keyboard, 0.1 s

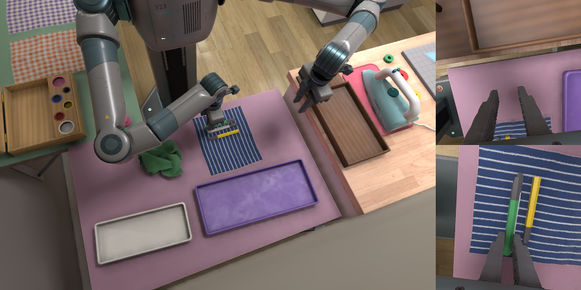R 27 962 460, 0 100 -2, 32 -2 -95, 14. L 352 846 495, 0 100 0, 33 0 -94, 34. Base. Camera 1019, 5 93 36, 100 -6 0

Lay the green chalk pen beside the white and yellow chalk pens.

R> d1 f8 w4 x7
